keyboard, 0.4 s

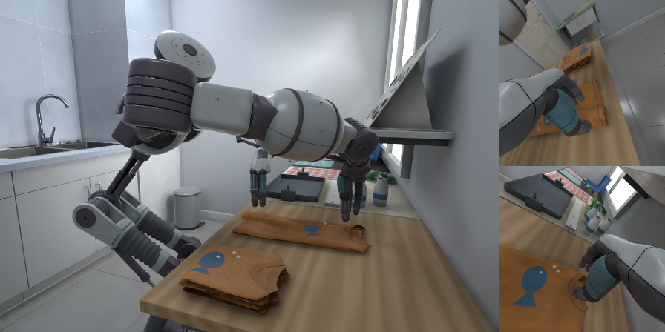R 293 282 781, 1 100 1, 51 -1 86, 50, tips 21 23 153, 30 93 155, 6 94 155. L 32 281 897, -1 100 -1, 5 1 100, 50, tips 21 -23 153, 30 -94 154, 6 -93 155. Base. Camera 358, 0 19 98, 100 -1 0

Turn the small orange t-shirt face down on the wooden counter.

R> a39 r12 s20 e12 L> d30 r12 s6 q12 x1
